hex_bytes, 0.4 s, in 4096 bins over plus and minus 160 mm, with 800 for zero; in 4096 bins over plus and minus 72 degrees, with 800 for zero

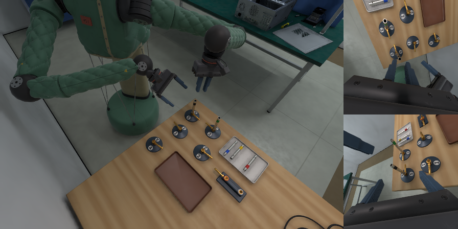R 45 590 516, 75 59 -29, -58 39 -72, 96. L 141 522 498, -11 98 -19, -97 -15 -21, 23. Camera 735, 2 82 57, 100 -2 0

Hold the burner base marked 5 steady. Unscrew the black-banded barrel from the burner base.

75B7BC96B7C57AE63B2097BC85F87C87774F976CB2
